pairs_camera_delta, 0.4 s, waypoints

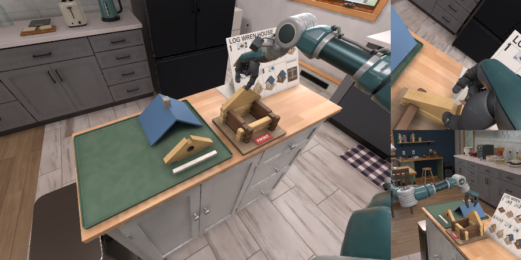R 171 -169 630, -7 71 70, -48 -64 60, 20, tips 15 22 124, 16 71 125, 7 43 68, -10 40 60, -22 40 54. Base. Head -18 46. Camera 1450, 0 -69 -73

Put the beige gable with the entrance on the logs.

position x=-103 y=+81 z=-48 rotation rx=+1.1 ry=+1.4 rz=-1.7 grip=+1 thumb thumb_x=+0 thumb_y=+0 thumb_z=+0 index index_x=+0 index_y=+0 index_z=+0 middle middle_x=+0 middle_y=+0 middle_z=+5 ring ring_x=+0 ring_y=+0 ring_z=+4 little little_x=+0 little_y=+0 little_z=+5 | base forward=+0 left=+0 turn_left=+0.0 | head pan=-0.1 tilt=+0.0
